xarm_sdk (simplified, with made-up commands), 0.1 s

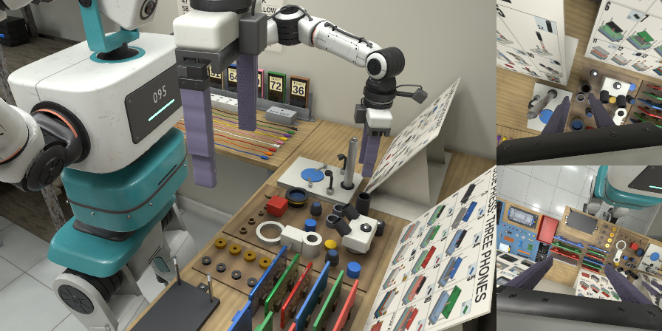R 383 -217 1256, 0 0 -100, 0 100 0, 128. L 550 245 968, -1 1 -100, 22 -98 -1, 47. Base. Camera 551 -603 1503, -29 78 -55, 94 33 -2
right.set_servo_cartesian([383.3, -217.4, 1255.6, 180.0, 0.0, 180.0])
right.set_gripper_position(850)
left.set_servo_cartesian([549.6, 245.3, 968.4, -179.6, 0.3, 12.7])
left.set_gripper_position(315)
base.move(0.0, 0.0, 0.0)

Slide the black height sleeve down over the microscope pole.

right.set_servo_cartesian([383.2, -217.2, 1255.9, 180.0, 0.0, 180.0])
left.set_servo_cartesian([557.4, 225.8, 937.4, -180.1, 0.3, 17.7])
base.move(-0.1, 0.0, 0.0)
